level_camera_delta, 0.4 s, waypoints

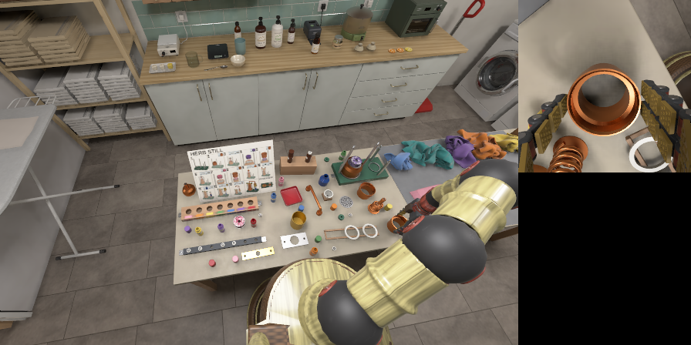R 685 1036 363, -1 100 -1, -37 -1 -93, 86. Base. Camera 1895, 0 84 54, 100 0 0

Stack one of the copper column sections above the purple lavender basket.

R500499500501500500482 B501500500
